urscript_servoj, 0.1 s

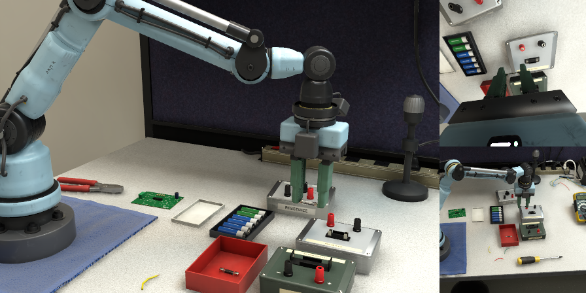R joints -24 37 113 0 91 113, 437 197 96, -1 0 -100, 100 2 -1, 31. Camera 672 -539 421, -46 84 -30, 88 47 -1
servoj([-0.4229, 0.6530, 1.9753, 0.0007, 1.5839, 1.9695])
rq_move(171)

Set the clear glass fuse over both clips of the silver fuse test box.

servoj([-0.3903, 0.8197, 1.8996, -0.0014, 1.5761, 1.9369])
rq_move(187)
